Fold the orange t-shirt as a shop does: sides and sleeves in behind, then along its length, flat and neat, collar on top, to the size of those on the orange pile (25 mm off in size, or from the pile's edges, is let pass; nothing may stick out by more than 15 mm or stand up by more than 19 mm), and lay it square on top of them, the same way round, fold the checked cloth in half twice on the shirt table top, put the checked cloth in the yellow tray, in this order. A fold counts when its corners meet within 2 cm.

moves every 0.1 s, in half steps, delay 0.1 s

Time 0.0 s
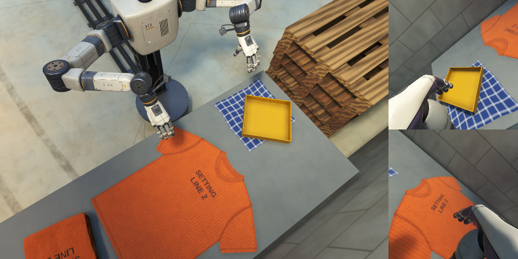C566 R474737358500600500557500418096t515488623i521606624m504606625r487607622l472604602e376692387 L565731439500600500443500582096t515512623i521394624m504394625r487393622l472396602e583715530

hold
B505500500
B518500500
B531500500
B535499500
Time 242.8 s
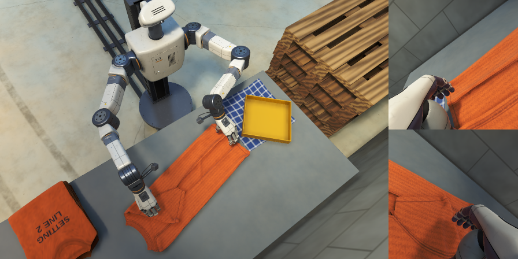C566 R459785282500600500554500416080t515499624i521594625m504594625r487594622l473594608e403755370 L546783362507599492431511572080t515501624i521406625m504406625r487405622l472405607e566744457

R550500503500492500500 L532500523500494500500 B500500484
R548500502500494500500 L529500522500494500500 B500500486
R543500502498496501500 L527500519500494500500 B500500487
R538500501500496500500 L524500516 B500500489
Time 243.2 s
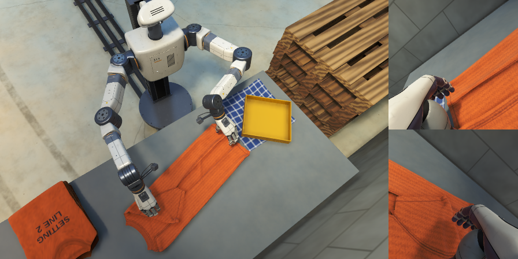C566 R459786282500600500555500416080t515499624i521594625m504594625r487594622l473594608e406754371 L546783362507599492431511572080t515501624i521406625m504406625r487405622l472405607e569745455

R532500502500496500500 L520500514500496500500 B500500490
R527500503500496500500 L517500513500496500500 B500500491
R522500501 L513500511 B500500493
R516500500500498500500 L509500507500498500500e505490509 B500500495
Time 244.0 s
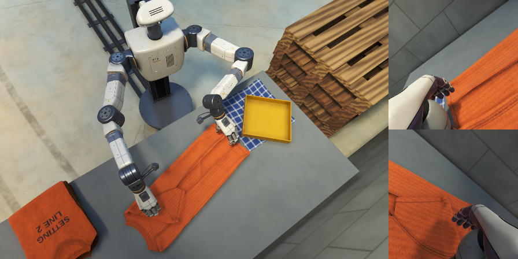C566 R459785282500600500554500416080t515499624i521594625m504594625r487594622l473594608e409753373 L546783362507599492431511572080t515501624i521406625m504406625r487405622l472405607e570744455

hold
R500502500 L491502496
R498504501 L480504493501500502500
R497506499 L467506487504500502500
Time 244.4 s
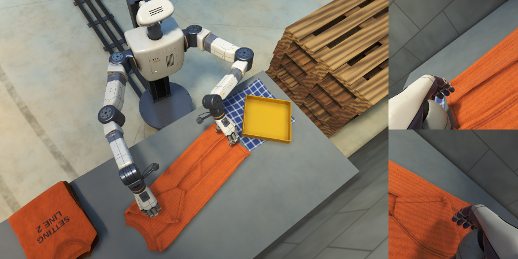C566 R460786282499600500554500416080t515499624i521594625m504594625r487594622l473594608e409753373 L545783362507599492431511572080t515501624i521406625m504406625r487405622l472405607e570744454

R495508499 L458508483505498504500
R496510500 L445510477506498506500
R496512500 L438514474507498508500
R496518500 L435522473508500505500e452506459
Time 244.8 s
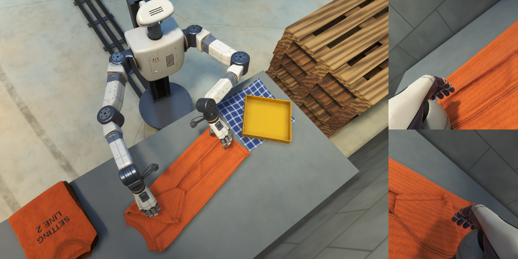C566 R459787282499600500554500416080t515499624i521594625m504594625r487594622l473594608e408754373 L536785358504600496430506572080t515501624i521406625m504406625r487405622l472405607e565745448

R496526500 L440534477508500505500e455508464
R497534499 L459542485
R500536500 L476546491502498503500
R500528500 L492538495
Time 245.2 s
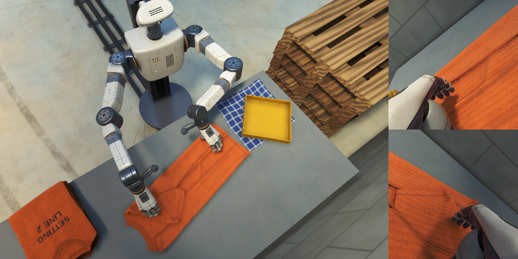C566 R458793282499600500554500416080t515499624i521594625m504594625r487594622l473594608e406757373 L525792354501600500430500571080t515501624i521406625m504406625r487405622l472405607e556747441

R500522500 L497528499
L500514500
L500506500
hold
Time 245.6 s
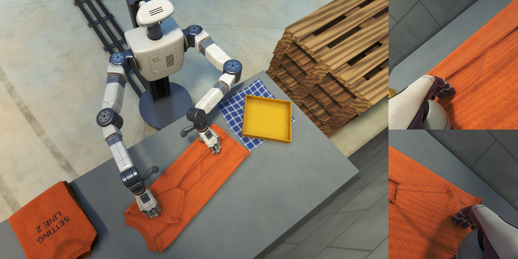C566 R458797282500600500554500416080t515499624i521594625m504594625r487594622l473594608e405760373 L524797354500600500430500571080t515501624i521406625m504406625r487405622l472405607e556751440

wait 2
R500502500
R500504500 L500504500
R500506500 L500506500
R500506500 L500508500
R500508500 L500506500
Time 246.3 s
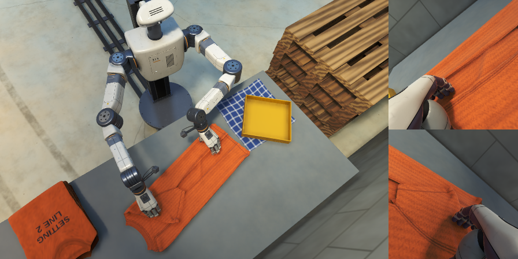C566 R458797282499600500554500416080t515499624i521594625m504594625r487594622l473594608e405760373 L524798354500600500430500571080t515501624i521406625m504406625r487405622l472405607e556751440

R500508500 L500506500
L500506500
hold
hold
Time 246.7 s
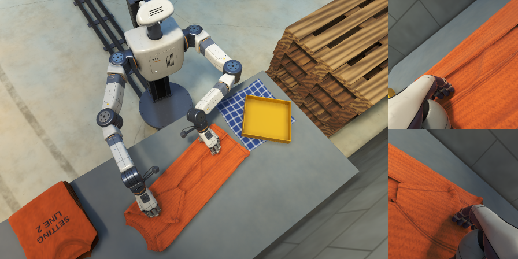C566 R458798282500600500554500416080t515499624i521594625m504594625r487594622l473594608e405760373 L524799354500600500430500571080t515501624i521406625m504406625r487405622l472405607e556752440

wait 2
R500504500 Lt501499500
L500504500
R500504500
R500506500502502499500 L500506500t501499501
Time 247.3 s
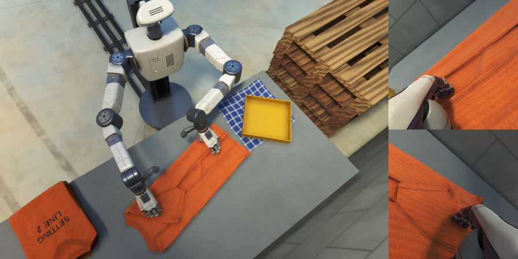C566 R458798282500600500554500416080t515499624i521594625m504594625r487594622l473594608e405761373 L524799354500600500430500571080t515501624i521406625m504406625r487405622l472405607e556752440

Rt500501500
hold
hold
hold
R498506501 Lt501501500r500501500l500501500
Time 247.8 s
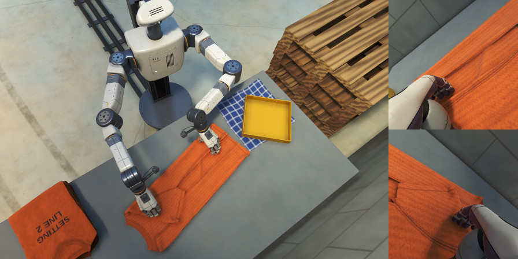C566 R458799282500600500553500415080t515500624i521594625m504595625r487594622l473594608e405761373 L524799354499600500430499571080t515501625i521406625m504406625r487405622l472405607e556752440

R496508505 L498508501499502498500t500497500i500503500m500502500r500506500l500505502
R491508508 L495506503t500492501i500505501m500503500
R487506513500502500500 L492506507499504498500
R482508517501504502500 L492508510t500495500i500503500m500502500r500503500l500501500
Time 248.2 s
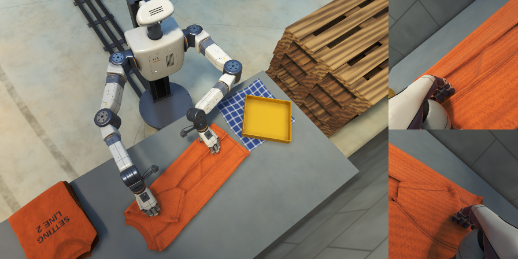C566 R457799284500600500553499415080t515500624i521595625m504595625r487594622l473594608e402761373 L524799354500600500430500572074t515498625i521409626m504408625r487411622l472410609e556752440

R479508524501504502500t500499500 L489508513499504498500t500499500i500501500
R474508527503504501500m499498500 L489508516499506498500t500502499i500499499l500501500
R472508528503506501500 L489508516501506497500t500503499i500500499m500502500r500503500l500503500
R474508527i500498500 L489508516502506499500
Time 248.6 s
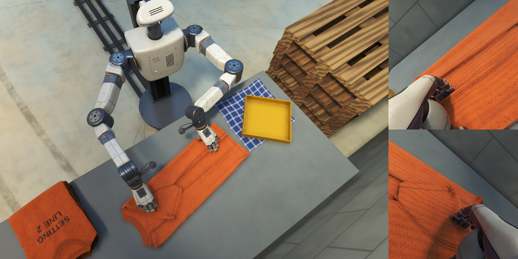C566 R453799288500600499551499414080t515500624i521595625m504595625r487594622l473594607e393763374 L522799357500600500433500574069t515494625i521410626m504409625r487413622l473411609e557752441

R478508525503504501500m500498501 L488508514i500502500m500503500r500504500l500503500
R481508518m500497501 L490506511499504498500t500501500i500503500m500503500r500504500l500503500
R485508514503502501500 L493506509m500503500
R490510511503502501500 L496506505l500502500
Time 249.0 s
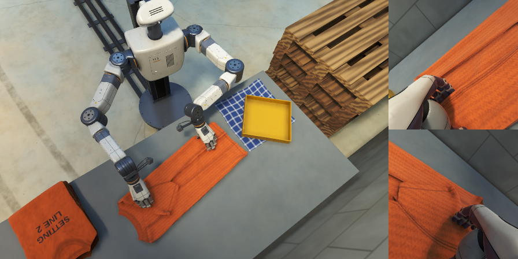C566 R449799293500600499549499413080t515499624i521594625m504595625r487594622l473594607e384764376 L520799360500600500435500576066t515494624i521413625m504412625r487417622l473416609e558752442

Lt500499500i500501500m500502500r500502500l500502500
R497508502 Li500501500m500502500
Rm501497500 Li500502500r500502500
Lm500502500l500501500
Lr500502500
R495508503t499499499 L497506502500502500500t500499500i500501500l500502500
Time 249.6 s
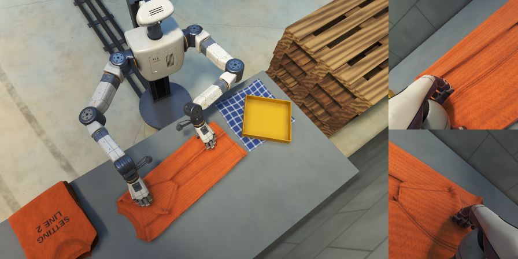C566 R448799294501600499548499412079t515499624i521594625m504594625r487594622l473594607e382764377 L519799360501600500435500576062t515492624i521415625m504415625r487420622l473418609e559752442

R492508510503502501500i499499500 L494506506m500501500
R485508518503504501500 L493506511500504500500i500502500m500501500r500501500
R479506524504504502500 L490506515t500500501m500502500r500502500l500501500
R474506531504506502500m500498500 L486506520500506500500i500502500l500502500
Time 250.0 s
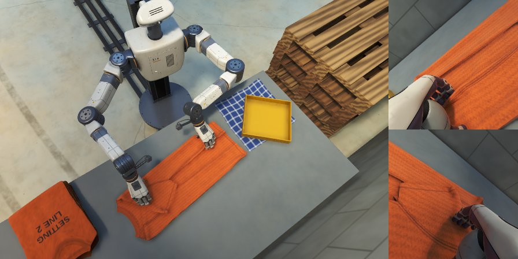C566 R447799296501600499547499412080t515499624i521594625m504594625r487594622l473594607e380764377 L518799362500600500436500577059t515490624i521416625m504416625r487421622l473420609e559752442

R470506539503506501500t500500501 L481506523500506500500m500502500
R467506543503508501500 L480506526500508500500t500501500
R465506544504508502500t500501501i500500501m500499501 L481506527499508498500i500501500r500501500
R467506543504508502500 L483506526499508498500
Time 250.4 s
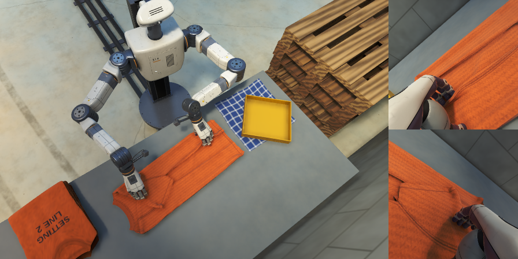C566 R441799303500600499543499410080t515498624i520594625m504594625r487594622l473594607e371765381 L515799366500600500439500580055t515488625i521418625m504418625r488423622l473422609e561752444

R467506543503506501500i501500501m499499501 L481506527500506500500t500501500i500502501m500502500r500502500l500501500
R466506541503508501500i501501500m499499500r500499500l500501500 L480506526500506500500i500502500l500502500
R465506544503508501500t500504500i500499500m500498500r500496500l500498501 L480506526500508500500t500501500
R470506539504506502500t500509501i500496500m500497500 L484506524t500501500i500502500m500502500r500502500l500502500
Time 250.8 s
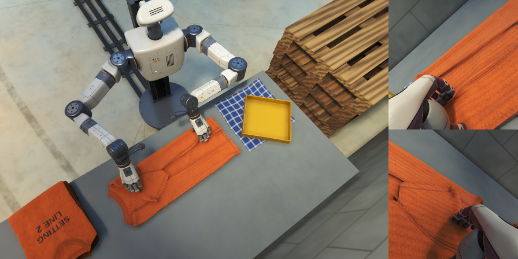C566 R435799311500600499538499408080t515499625i521595626m504595626r487594622l473594607e362765386 L512799371500600499443500582052t515487625i521420626m504420625r488425622l472423609e562752445

R474504534504506502500t501514501i500493501m500495500 L485506523502506499500t500501500
R480504526t500510500r500498500l500498501 L489506516t500501500
R485506518503504501500t500503500i500497500r500498500l500498501 L493504511500504500500t501500500i500501500m500501500r500502500l500501500
R492506510t499498499i500498499m500497500r500496500l500497501 L494504506i500502500m500501500l500502500
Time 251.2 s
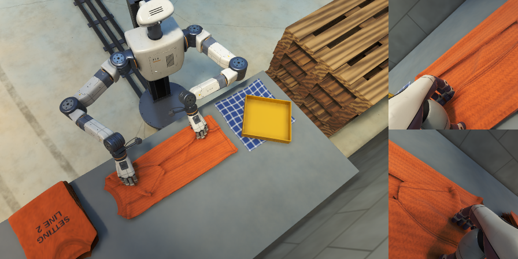C566 R430798318499600500535500406065t516511626i521591626m504592625r487590622l473592608e356764390 L509799375500600500447500585049t515485624i521421626m504421625r488426622l472424609e563752446

Ri500497499m500496500r500495500l500496501 Lm500502500
Rt499497499 Lt500501500r500501500
Rm500496500r500496500l500497500 Li500501500r500501500l500501500
Rt500499500i500498500r500497500l500497500 Lt500500501m500501500l500501500
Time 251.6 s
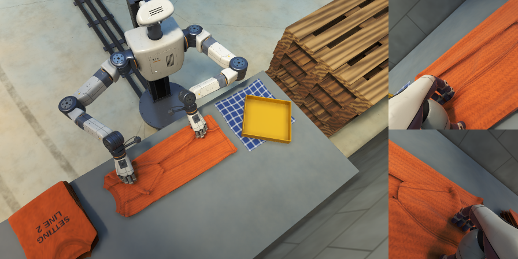C566 R429799320499600500534500406065t515509625i521589625m504590625r487585622l473587610e354764391 L508799376500600500448500585046t515484624i521423626m504423625r488428622l472426609e563753446

Ri500498500m500497500r500497500 Li500501500r500501500
Lm500501500r500501500l500501500
Lt501500500i500502500m500502500r500502500l500502500
R502506496 Lt501499500
R505506492 Li500502500r500502500l500502500
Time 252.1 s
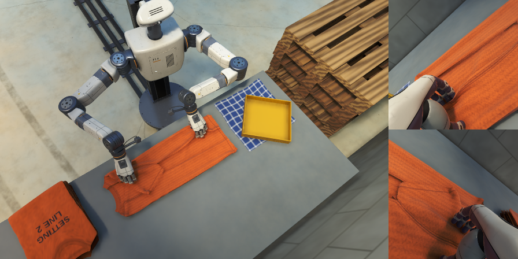C566 R429799320499600500534500406065t515508625i521588625m504588625r487582622l473584610e354764391 L508799376500600500448500585043t515483625i521425626m504425625r488430622l472428609e563753446

R507504489l500499500 Lm500501500
R507504489 Li500502500
R507506489m500499501r500499500 Lt500499500m500501500r500501500l500501500
R506506490
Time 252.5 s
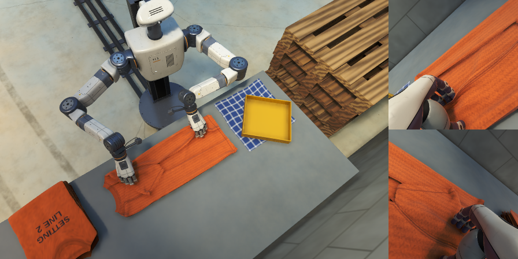C566 R430799318499600500534501406063t515508625i521586625m504586625r487582622l473583610e356764390 L508799376500600500448500585041t515482625i520427626m504426625r488431622l472429609e563753446

R505506492 Lt500498500m500501500r500501500l500501500
Rl500499500 Lr500501500l500501500
Ri500501500 Li501501500m500501500
Lr500501500
Ri500500501 Lm500501500l500501500
R501504497 L502504496t501498500i500501500r500501500
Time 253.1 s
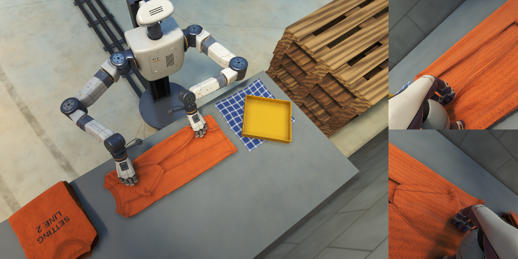C566 R430799317499600500534500406062t515508625i521586625m504584625r487581622l473582610e357765389 L508799376500600500448500585039t514482625i521428626m504428625r488433622l472431609e563753446

L505502492
R501500497i500501499 L508500490
R501498497 L507496489m500501500r500501500l501501500
R502490499 L507490491t500498500i500501500
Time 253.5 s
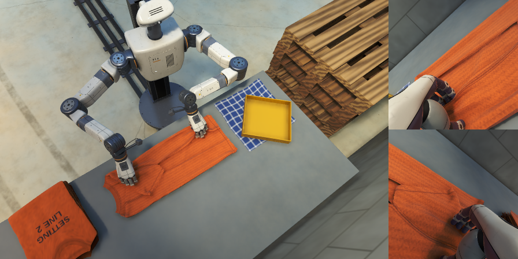C566 R430798317499600501534501406062t515508625i521585626m504585625r487581622l473582610e357765389 L509799375500600500447500585038t515481625i521429626m504428625r488434622l472431609e563753446

R500478500r500499500 L505478492
R500462500t500501500 L504464495t500498500m500501500r500501500l500501500
R500450500 L502450496t500501500i500496500m500496500r500492500l500490500
R500452500t500491500i500508501m500509500r500514500l500511498 L501454497t500514500i500484500m500488501r500478500l499479500
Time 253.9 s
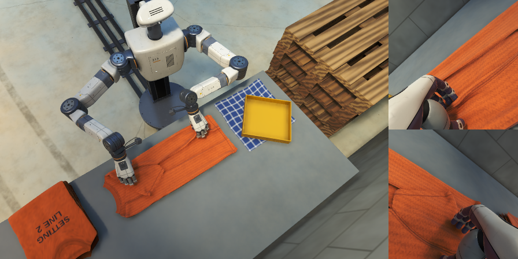C566 R430793317499600501534501406062t515508625i521586625m504585626r487580622l473582610e358764389 L510793374500600500447500585035t515479625i521429626m504429625r488435622l473432609e563751446

R500472500 L501472497t500521500i500479500m500480501r500476501l498474498
Ri500506500 Li500481500l500482497
Rl500503499 Lm500487499r500489499
Rl500503499 L500500500l501497499
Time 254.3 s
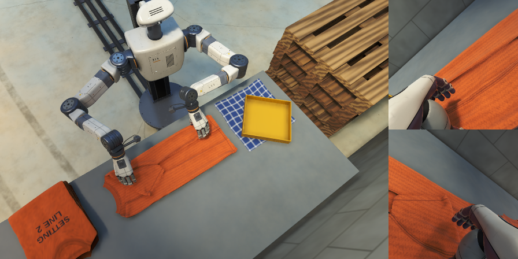C566 R430788317499600501534501406079t515500625i521594626m504594626r487594622l473593608e359762388 L510788373500600500448500585075t515499625i521408626m504410626r488410623l472406607e563748446

Rt500504500i500497500m500496500r500496500l500494501 Lt500497499i500504499m500505499r500502499l501507502
R509498507500496500500t500511500i500488500m500488500r500489500l500483502 L504498500500502500500t500490500i500510500m500512500r500511500l500518502
R518496515500490500500t500511500r500489500l500489502 L511496496500506500500t500489500i500511500r500512500l500510502
R531494528500484500500t500510500i500489500m500488500r500488500l500488500 L519496493500510500500t500488500i500513500m500512500r500512500l500512500
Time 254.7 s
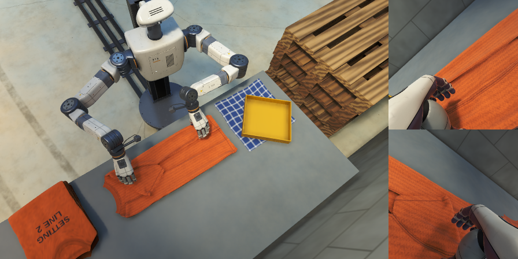C566 R431788317499600501536501407066t515506625i521587626m504587626r487588622l473583609e359762388 L510788373500600500448500586066t515494624i521413625m504415625r488414622l472417609e563748446

R541492538500478500500t500510500i500488500m500488500r500488500l500496500 L523494491500514500500t500490500i500512500m500511500r500511500l500504500e516496516
R555488549502472499500t500510500m500494500r500494500 L529492490500518500500t500490500i500510500m500505500r500505500e522496522
R563486556501468497500t500509500i500495500m500494500r500495500l500498500 L534488487500522500500t500497500m500505500r500505500l500503500
R569486562499464498500t500501499i500498499m500498499r500497500 L539488487500522500500t500497500l500502500
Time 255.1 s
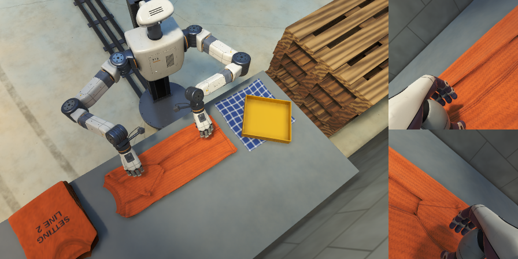C566 R440786326499600501551501414042t515517625i521574626m504575626r487576622l472577609e360762387 L515786371500600500458500591041t515482625i521426626m504425625r488425622l472423609e566747449

R569486562500464500500t500506499i500495499m500496499e516492488 L539490487500522500500t500500499i500502500m500501500
R569484562500464500500t500501500i500498500m500499500 L537490485500524500500t500493499i500504499m500502499
R569484562502464499500t500508499i500496500m500498500 L537488485501524502500t500498500i500501500m500501500
R569486562502464499500t500499500i500502500m500501500 L539488487499522503500t500494499i500502499m500502499
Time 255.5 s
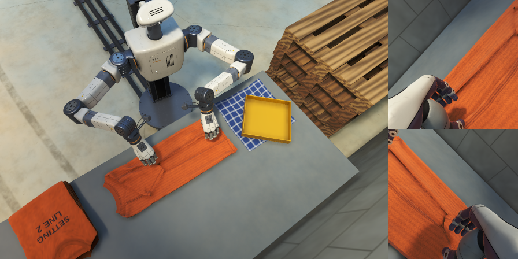C566 R454783338499600500571501429034t515522624i521571625m504572625r487573622l473575609e364761385 L523784369500600500474500596035t515479624i521430625m505428625r488427622l472425609e571748454

R569486562501464497500i500502500 L539490487498522501500t500501500i500497500m499499500
R569486562499464498500m500501500 L539490487500524500500i500498500
R569486562500464500500 L537488485500524500500
R571490560500464500500 L537492485500524500500t500501501
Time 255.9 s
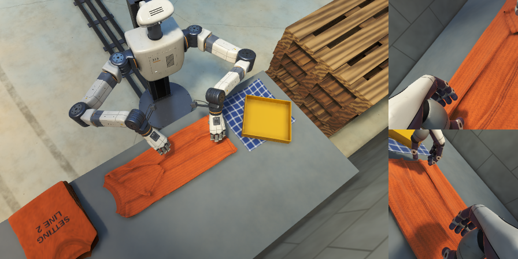C566 R468780351500600500586500449036t515521624i521572625m504572625r487573622l473575609e371761381 L531782366500600500490499599035t515478624i521428625m504428625r488427622l472425609e574750458

R571494560502464499500e551496479 L535496484500524500500
R572500559502462499500e552498481 L534500482500524500500
R573504557500462500500 L533504481498526501500
R572510555499462498500 L531508482498526501500
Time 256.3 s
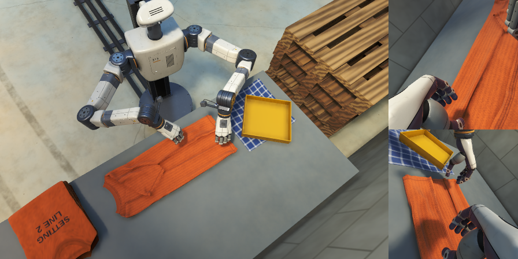C566 R483779364500600500597500474036t515521624i521572625m504572625r487573622l473575609e382760377 L538781362500600501507499600036t515478625i521428625m504427625r488427622l472425609e575752459

R571512553501462497500 L531510482500526500500
R571514553502462499500 L528510481500526500500
R572514551500464500500 L528510481500526500500
R574514554500464500500 L528510481498526501500e492506491
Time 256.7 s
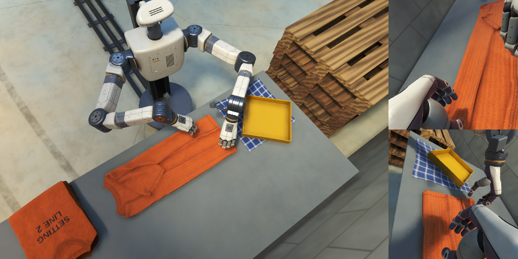C566 R498781375500600500600500500036t515521624i521572625m504572625r487573622l473575609e395762374 L544783359500600500526500597036t515478625i521428625m504427625r488427622l472425609e575755458

R574514554500462500500 L531512482500526500500
R571514553500462500500 L530510480499526498500
R571514553499464498500e579502504 L528512481499526498500
R570520552499464498500 L528516481500526500500
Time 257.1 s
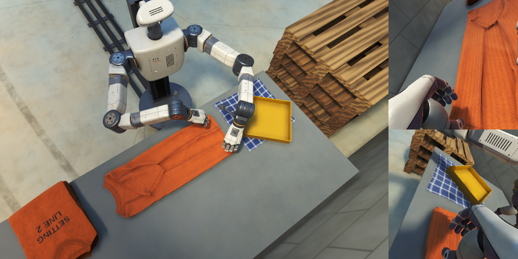C566 R512784386500600500596500527036t515521624i521572625m504572625r487573622l473575609e412764373 L550785355500600500543500590036t515478625i521428625m504427625r488427622l472425609e572756454

R569528550500464500500 L528524481500524500500
R553538538502472499500 L521536485500518500500
R536546525502482499500 L515546491500512500500
R517546513500492500500 L507544496499508498500
